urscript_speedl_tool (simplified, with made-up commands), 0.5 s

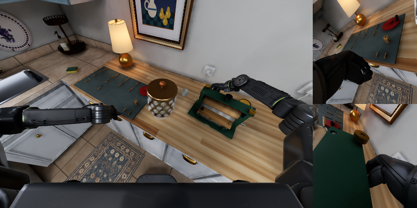R 374 526 493, -17 98 -5, -38 -2 93, 10, tips 12 27 105, 19 51 106, 5 47 105, -8 36 47, -18 35 43. L -238 519 311, 0 100 0, 36 0 -93, 11, tips 13 -26 104, 21 -49 106, 5 -49 106, -8 -36 47, -18 -35 43. Base. Head 0 52. Camera 656, 0 79 61, 100 0 0

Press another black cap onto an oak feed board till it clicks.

right: speedl(in_tool([-0.003, -0.001, 0.023, 0.00, 0.00, 0.00]), a=5)
right: rq_move(255)
right: set_thumb([0.000, 0.000, 0.000])
right: set_index([0.000, 0.000, 0.000])
right: set_middle([0.000, 0.000, 0.000])
right: set_ring([0.000, 0.000, 0.000])
right: set_little([0.000, 0.000, 0.000])
left: speedl(in_tool([0.000, 0.000, 0.000, 0.00, 0.00, 0.00]), a=5)
left: rq_move(255)
left: set_thumb([0.000, 0.000, 0.000])
left: set_index([0.000, 0.000, 0.000])
left: set_middle([0.000, 0.000, 0.000])
left: set_ring([0.000, 0.000, 0.000])
left: set_little([0.000, 0.000, 0.000])
set_base([0.000, 0.000, 0.000])
set_head([0.00, 0.00])
